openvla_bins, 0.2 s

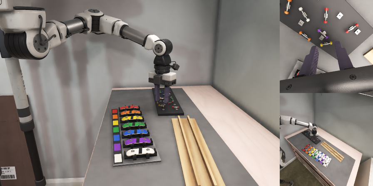R 97 26 917, 2 95 31, 79 18 -58, 34. Base. Camera 375, -2 -95 -31

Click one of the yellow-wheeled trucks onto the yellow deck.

127 129 129 128 128 128 79 128 128 128
